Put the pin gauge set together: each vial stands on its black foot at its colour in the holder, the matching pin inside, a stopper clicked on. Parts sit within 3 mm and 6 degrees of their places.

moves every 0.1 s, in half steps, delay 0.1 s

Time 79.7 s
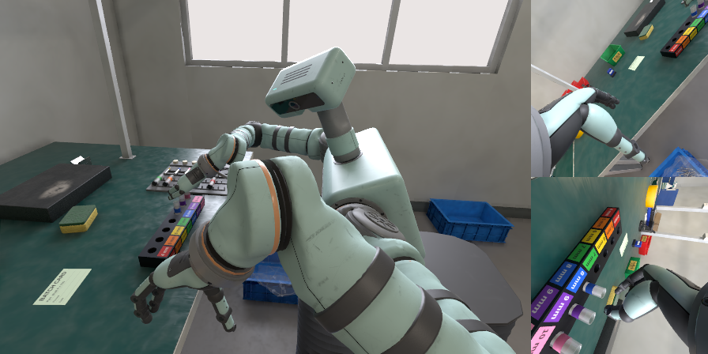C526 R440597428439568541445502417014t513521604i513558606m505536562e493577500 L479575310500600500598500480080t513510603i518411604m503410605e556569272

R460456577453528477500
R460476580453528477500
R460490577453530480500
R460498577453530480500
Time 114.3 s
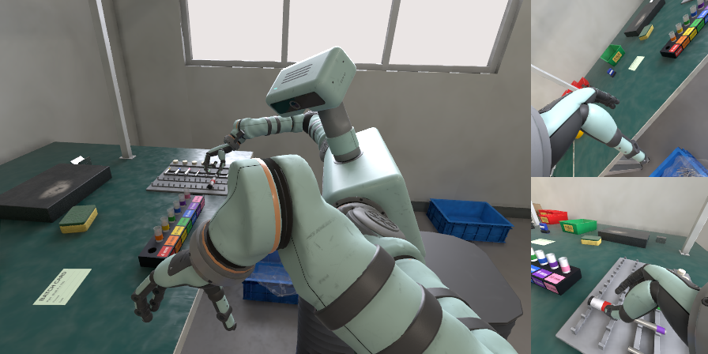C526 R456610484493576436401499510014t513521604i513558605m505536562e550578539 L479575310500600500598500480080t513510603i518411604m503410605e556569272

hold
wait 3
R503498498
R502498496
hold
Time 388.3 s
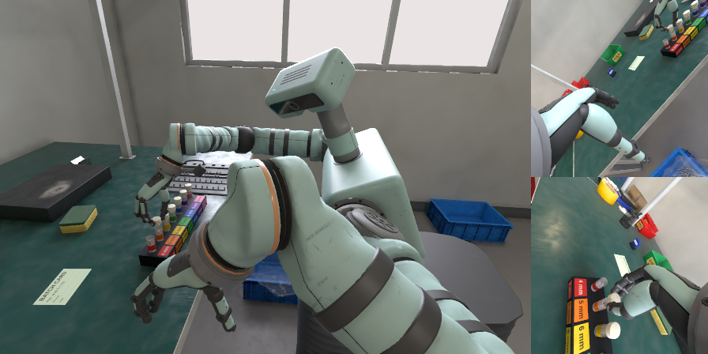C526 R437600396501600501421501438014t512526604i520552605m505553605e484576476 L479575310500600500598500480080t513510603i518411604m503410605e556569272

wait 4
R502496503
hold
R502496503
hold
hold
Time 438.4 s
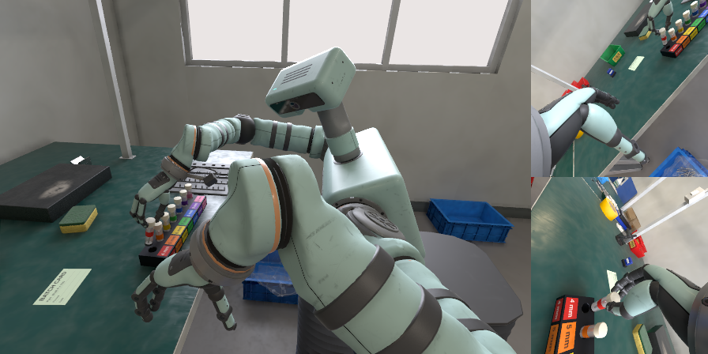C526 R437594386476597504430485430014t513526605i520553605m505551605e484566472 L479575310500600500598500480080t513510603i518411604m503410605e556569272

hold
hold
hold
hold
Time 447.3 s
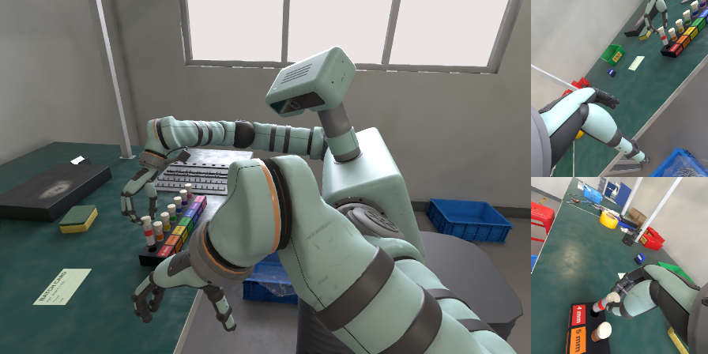C526 R433594389516596479428497431014t513526605i520553605m506551605e484570473 L479575310500600500598500480080t513510603i518411604m503410605e556569272

hold
R506496498502500503500
R506494495508500507500
R506494495509500508500e501484492
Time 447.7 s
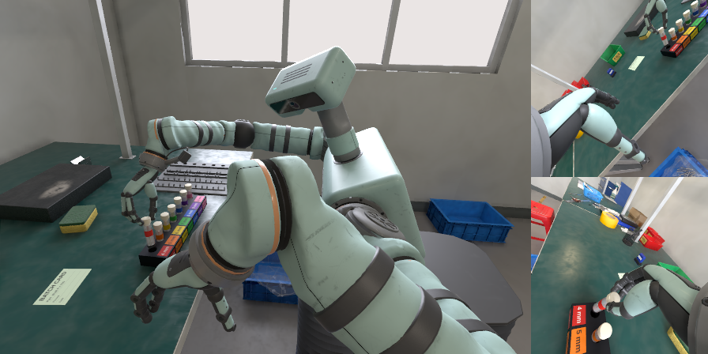C526 R434594388515597481428497431014t513526605i521553605m505551605e484570473 L479575310500600500598500480080t513510603i518411604m503410605e556569272

R509496498506500511500
R510498507492502519500
R513500510482502523500
R505496504496500505500
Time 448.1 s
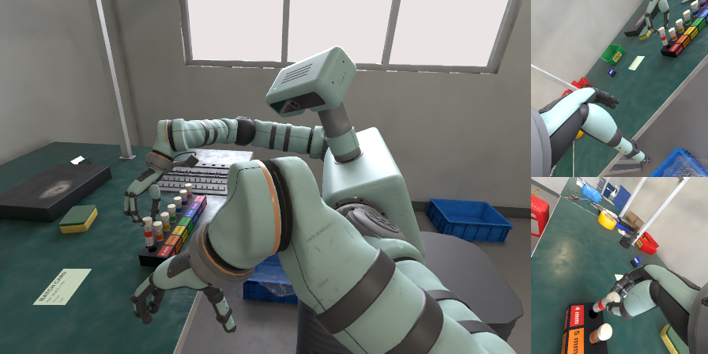C526 R435594388503598479428488432014t513526605i521553605m505551605e485568476 L479575309500600500598500480080t513510603i518411604m503410605e556569272

R495494494515500484500t501515495
R501496494504500495500
R512498506485500516500
R511496514485500516500
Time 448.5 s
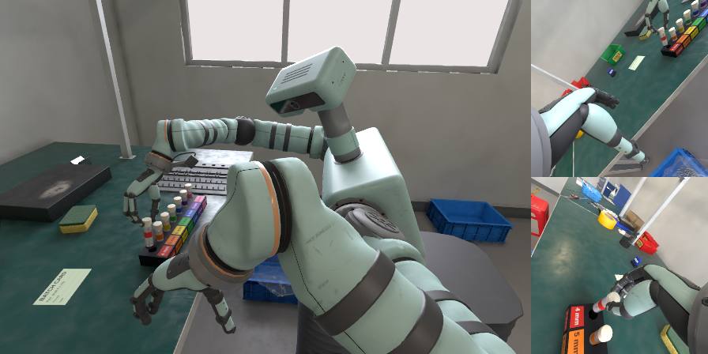C526 R435594387504598480428489432013t513526605i521553605m505551605e485568475 L479575309500600500598500480080t513510603i518411604m503410605e556569272

R506496508
R503498500498500501500
hold
R503496500
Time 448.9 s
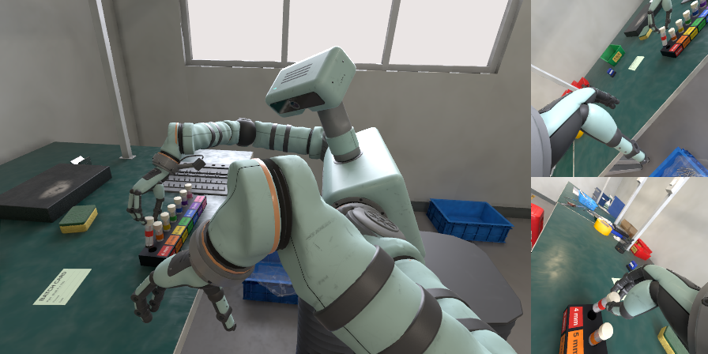C526 R436594388498597475429481432013t513526605i521553605m505551605e485571480 L479575310500600500598500480080t513510603i518411604m503410605e556569272

hold
R502496503
R504496505497500502500
R505496506494500505500
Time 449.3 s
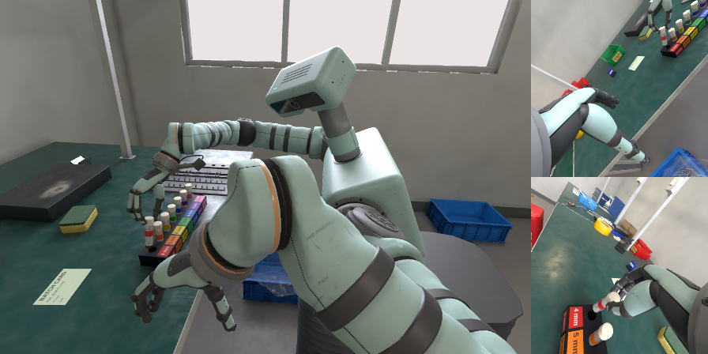C526 R436594389498597475429481432013t513526605i521553605m505551605e485571480 L479575310500600500598500480080t513510603i518411604m503410605e556569272

R505498506492500506500
R502496503496500501500
R494494495512500486500
R493494490518500481500
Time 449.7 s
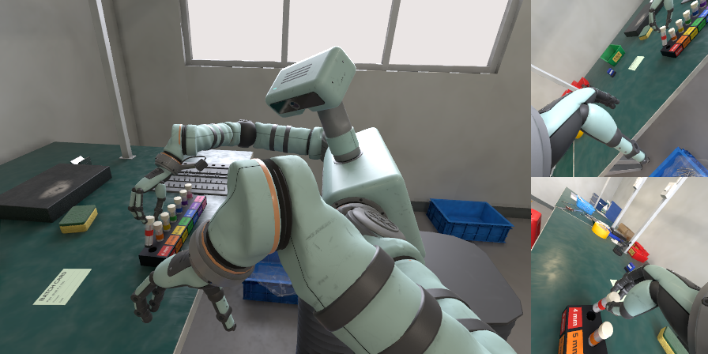C526 R435594389498596472429479433013t513526605i521553605m505551605e486573483 L479575310500600500598500480080t513510603i518411604m503410605e556569272

R504496499500500500500
R512498509486500515500
R504496505502500499500
R496494495515500486500
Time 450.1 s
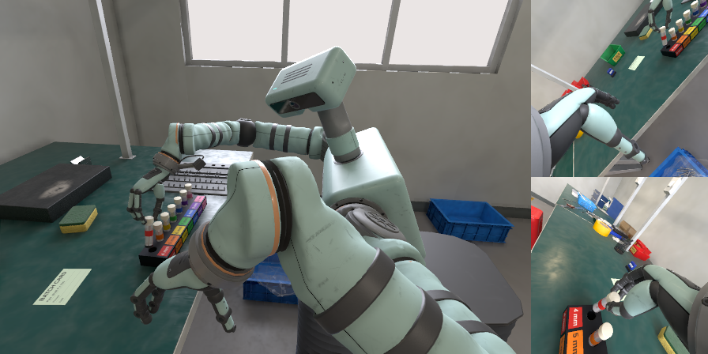C526 R435594389499597474428481433013t513526605i521553606m505551605e486571481 L479575310500600500598500480080t513510603i518411604m503410605e556569272

R503496498500500503500e500494500
R510500507483500518500
R511498512485500514500
hold
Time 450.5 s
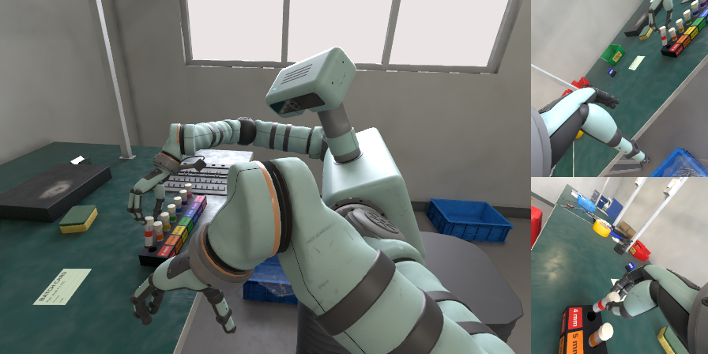C526 R436594389496596472429477433013t513526605i521553606m505551605e486570482 L479575309500600500598500480080t513510603i518411604m503410605e556569272

hold
hold
hold
hold
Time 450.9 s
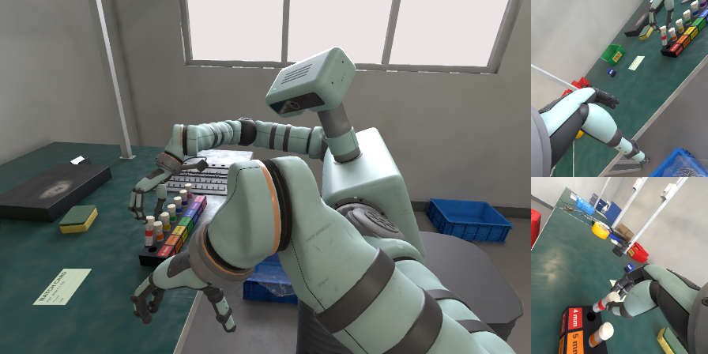C526 R436594389495596471429476433013t513526605i521553606m505551605e486571483 L479575309500600500598500480080t513510603i518411604m503410605e556569272

R504496502502502506500
R507496500505502514500
R510496497506502515500
R508496497510502510500
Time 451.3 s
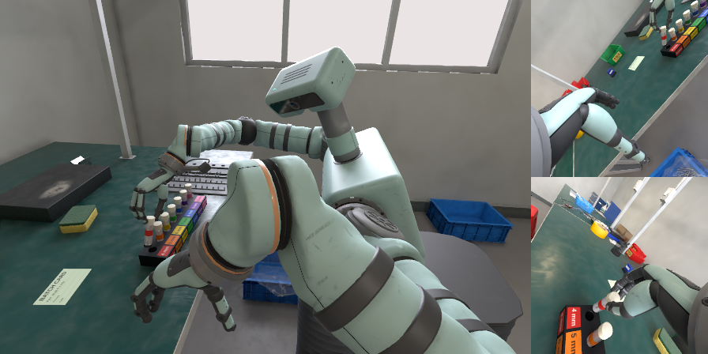C526 R436594389489596474430474433013t513526605i521553606m505551605e486571484 L479575310500600500598500480080t513510603i518411604m503410605e556569272

R498496494518502494500
R493494490523500480500
R502496499505500496500
R509498508486500515500
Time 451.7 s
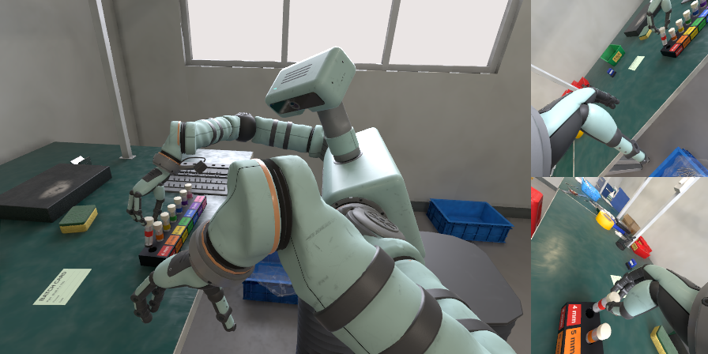C526 R436594387494599485429485431013t513526605i521553606m505551605e485566477 L479575309500600500598500480080t513510603i518411604m503410605e556569272

R503496508497500502500
R495494496514500485500
R502496496505500496500
R512498506485500516500
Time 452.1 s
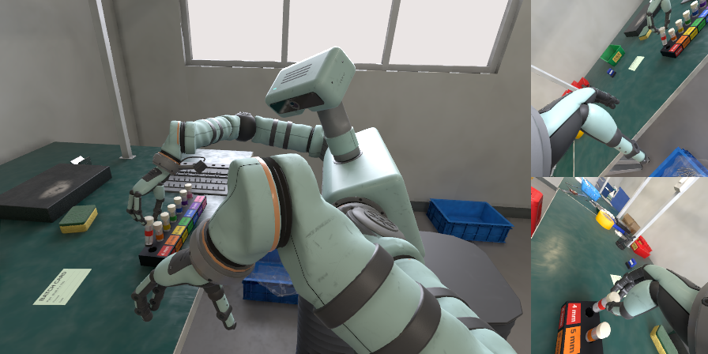C526 R436594388494599486429486431013t513526605i521553606m505551605e485565477 L479575310500600500598500480080t513510603i518411604m503410605e556569272

R511498512484500515500
hold
R503496500498500501500
hold
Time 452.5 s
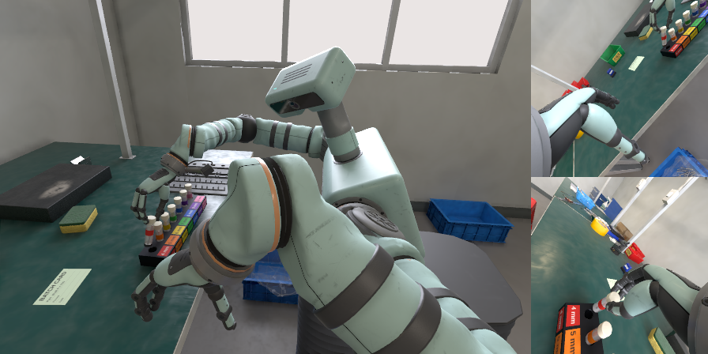C526 R437594389486596478430474433013t513526605i521553606m505551605e486568483 L479575310500600500598500480080t513510603i518411604m503410605e556569272

hold
hold
R498496501501498492500
R496496501502496483500
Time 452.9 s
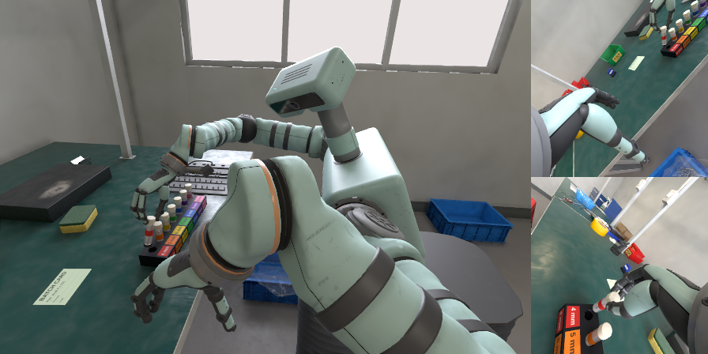C526 R437594389487597478430475433013t513526605i521553606m505551605e486568483 L479575310500600500598500480080t513510603i518411604m503410605e556569272

R493496500500498480500
R491496502499498478500
R493496500502498479500
R494496499506500481500
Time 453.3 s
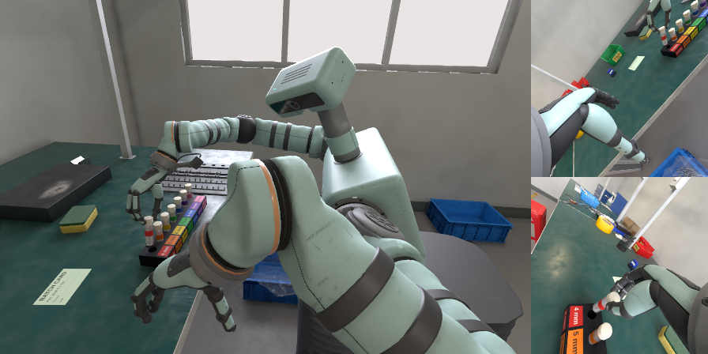C526 R435594388505597478428488431013t513526605i521553606m505551605e485568478 L479575310500600500598500480080t513510603i518411604m503410605e556569272

R495498496508500484500
R495498496510498487500
R498498497513498490500
R499498496514500492500
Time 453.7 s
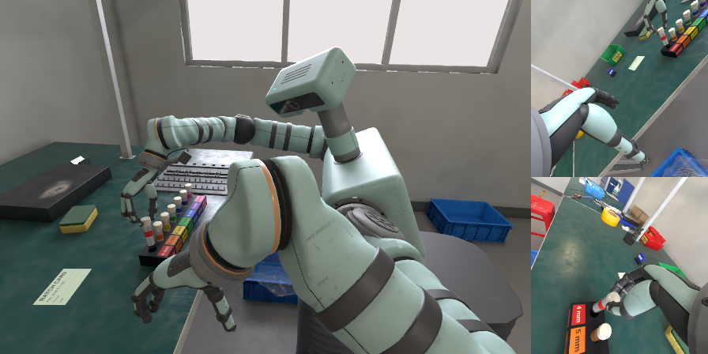C526 R434594388515598485428500430013t513526605i521553606m505551605e484566472 L479575310500600500598500480080t513510603i518411604m503410605e556569272

R501496494515500496500t500514496m499492497
R502496493514500499500
R504498495513500500500
R503498498510500503500
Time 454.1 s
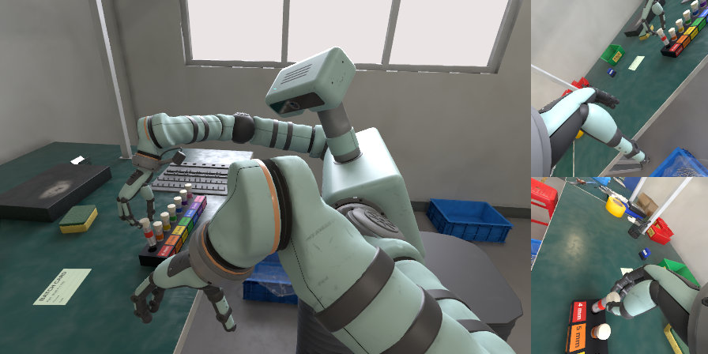C526 R434594386518598495429510431013t513526605i521553606m505551605e484563465 L479575310500600500598500480080t513510603i518411604m503410605e556569272

R504496499505500504500
R504496502
R505498504498500504500
R505498504496500505500
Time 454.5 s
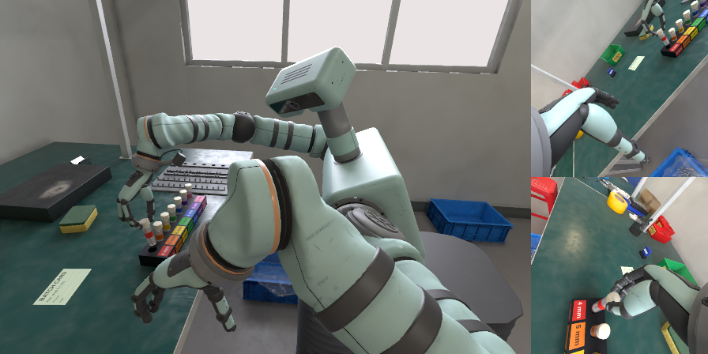C526 R434595386516599499428511431013t513526605i521553606m505551605e485561463 L479575310500600500598500480080t513510603i518411604m503410605e556569272

R505498504498500507500e501498512
R505496504496500508500
R507496502495500506500
R505498504496500505500
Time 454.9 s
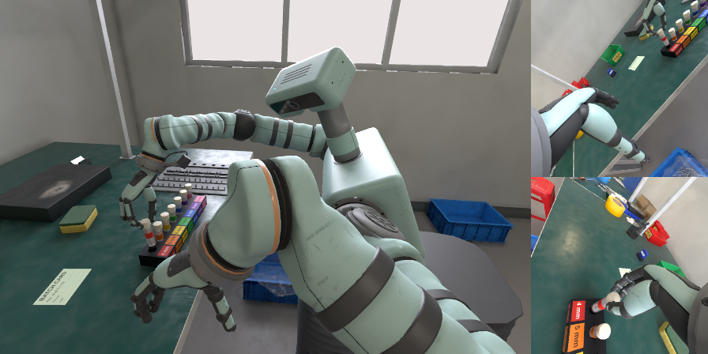C526 R434595387511599496428505431013t513526605i521553606m505551605e485561466 L479575310500600500598500480080t513510603i518411604m503410605e556569272

R504496502498500504500
R504496502
R504496502498500501500
hold
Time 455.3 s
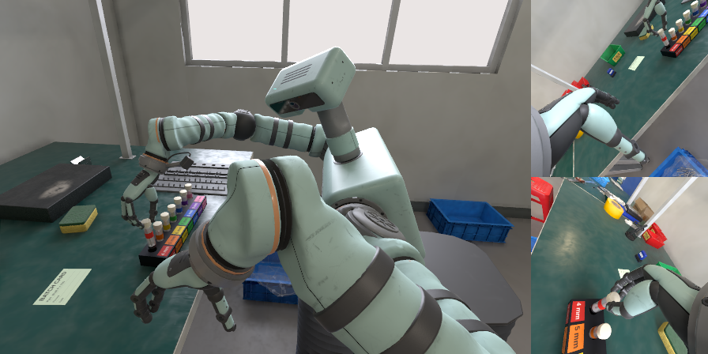C526 R434595387509599495428503431013t513526605i521553606m505551605e485561468 L479575310500600500598500480080t513510603i518411604m503410605e556569272

hold
R501502502502500503500
R501508502504498505500
R503512500
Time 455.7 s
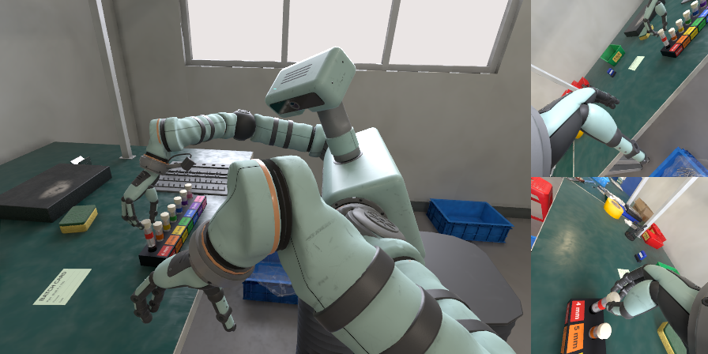C526 R434596387507600495428502431013t513526605i521553606m505551605e485561469 L479575310500600500598500480080t513510603i518411604m503410605e556569272

R503516500
R501518502
R502518503
R504516502
